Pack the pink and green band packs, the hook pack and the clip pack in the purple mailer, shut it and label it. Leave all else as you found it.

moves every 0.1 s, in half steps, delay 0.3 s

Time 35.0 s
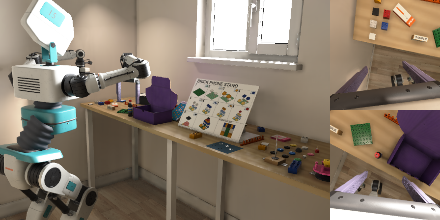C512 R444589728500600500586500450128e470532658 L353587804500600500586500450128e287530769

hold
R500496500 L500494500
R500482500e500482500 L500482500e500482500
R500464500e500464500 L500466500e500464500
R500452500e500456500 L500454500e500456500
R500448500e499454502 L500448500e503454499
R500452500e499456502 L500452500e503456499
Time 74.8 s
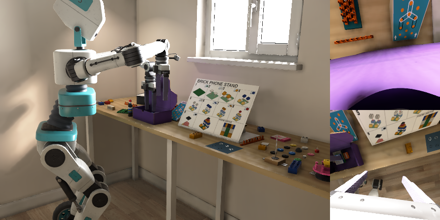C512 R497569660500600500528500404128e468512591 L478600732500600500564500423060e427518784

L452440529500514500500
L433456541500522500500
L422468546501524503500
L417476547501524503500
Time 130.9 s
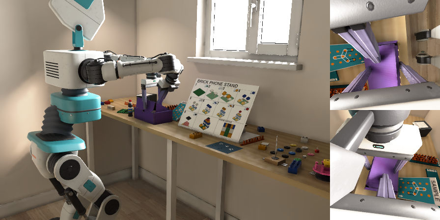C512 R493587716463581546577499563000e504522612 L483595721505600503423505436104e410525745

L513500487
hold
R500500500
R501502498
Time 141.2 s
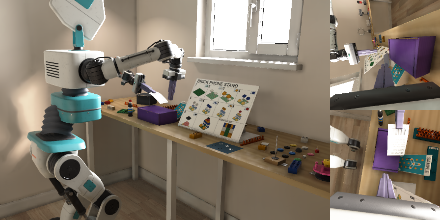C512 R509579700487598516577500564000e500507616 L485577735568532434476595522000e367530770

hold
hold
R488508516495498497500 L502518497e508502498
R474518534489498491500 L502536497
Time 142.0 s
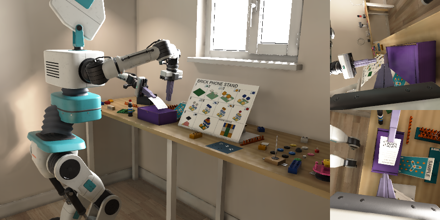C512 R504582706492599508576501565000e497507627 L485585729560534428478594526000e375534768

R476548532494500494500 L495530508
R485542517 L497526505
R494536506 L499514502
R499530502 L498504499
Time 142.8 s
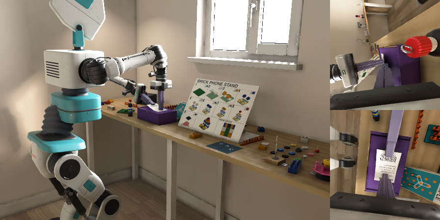C512 R495598717500600500576500564000e489514644 L483594731561534428478594526000e375539767

hold
L500502500499500502514
R500514500
hold
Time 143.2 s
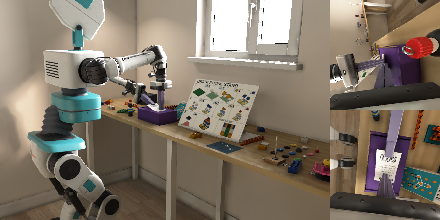C512 R495598717500600500576500565000e489514644 L483594731561534428478594526000e375539767

hold
hold
L501500503
hold
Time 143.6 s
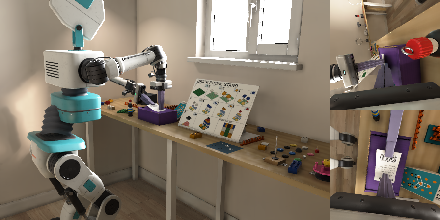C512 R495598717500600500576500565000e489514644 L483594731561534428478594526014e375539767

L501498503
hold
hold
L494498510
L480492528
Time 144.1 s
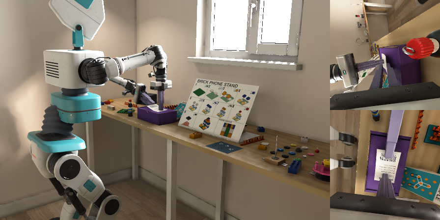C512 R495598717500600500576500565000e489514644 L483594731561534428478594526014e375539767

R500506500 L467482541
R500492500 L464472546
R486484515 L461458548
R464486543 L457442551
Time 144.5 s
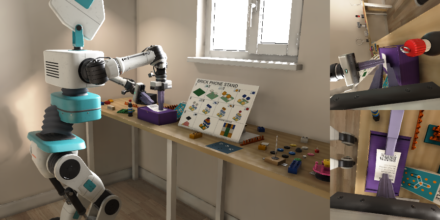C512 R495598717500600500576500565000e489514644 L480592734561534428478594526014e373538768

R459502547 L462442547
R478524524e483508520 L471454536e479472503
R500526504e496510507 L483472520
L493488507
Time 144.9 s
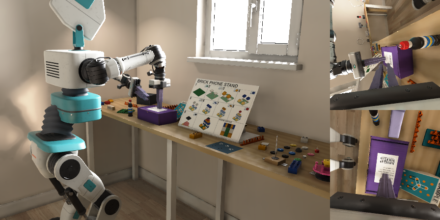C512 R491596721500600500576500565000e487514648 L472583744561534428478594526014e364533770

hold
hold
hold
hold
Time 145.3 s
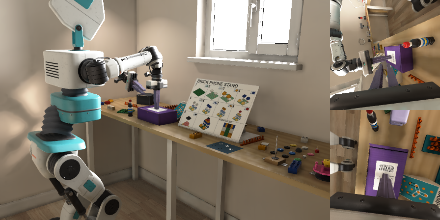C512 R488598724500600500576500565000e484515651 L467576750561534428478594526014e360530771

R504506498
R504492498
R490484513 L502500501
R464486543
R459504547
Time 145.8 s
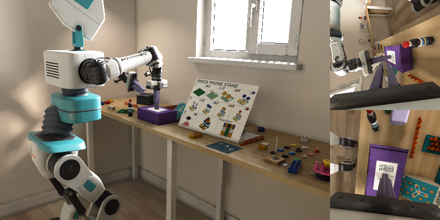C512 R489598724500600500576500565000e484515651 L467577750561534428478594526014e361530771

R480524525
R500526504
hold
hold
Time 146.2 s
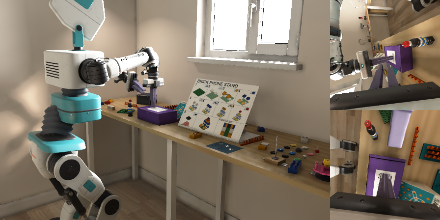C512 R482598732500600499576500565000e478518658 L467577750561534428478594526014e361530771

R504514498
hold
hold
hold
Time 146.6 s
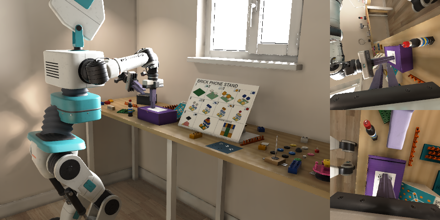C512 R482598732500600500576500565000e478518658 L467576750561534428478594526014e361530771

hold
L503502502
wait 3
R504496498498500499540 L502502501500500500536
R504478498498500499540
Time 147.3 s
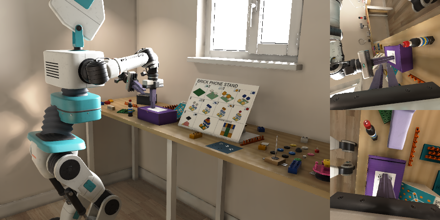C512 R482598732500600500576500565000e478518658 L468576750561534428478594526014e361530771

R502456497500500500540
R500442488500500500540
R500440462500500500533
R499442433
R500442420
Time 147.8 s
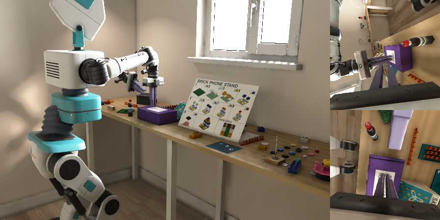C512 R483592731500600500576500565028e478513656 L468577750561534428478594526027e361530771

R499446422
R498458435
R497470451
R498484473
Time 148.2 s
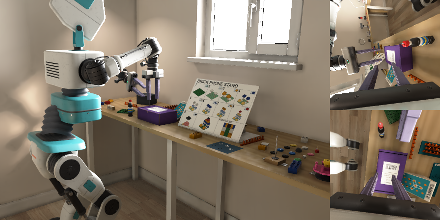C512 R483579717501600500576499565050e487501641 L468577750561534428478594526050e361530771

hold
R500502500499500502500
hold
hold
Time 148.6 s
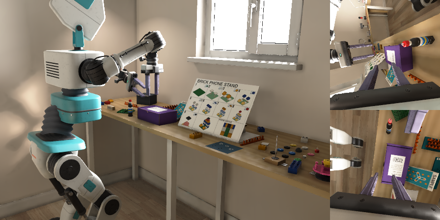C512 R482574708501600500576500565050e489497634 L468577750561534428478594526050e361530771

hold
L498500499
hold
hold
hold
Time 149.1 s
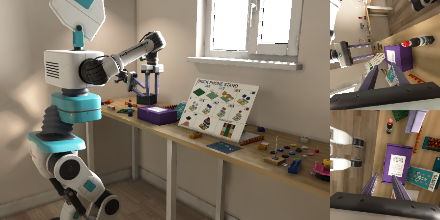C512 R482574709500600500576500565050e489497634 L468577750561534428478594526050e361530771

hold
hold
hold
hold
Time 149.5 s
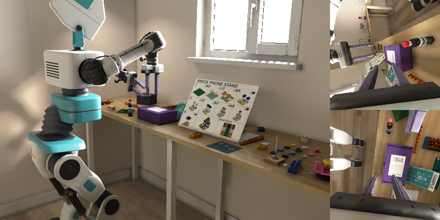C512 R482574709500600500576500565050e489497634 L468577750561534428478594526050e361530771

hold
hold
hold
hold
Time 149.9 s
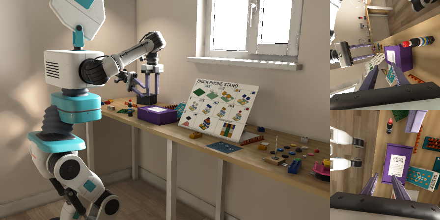C512 R482574709500600500576500565050e489497634 L468577750561534428478594526050e361530771

done
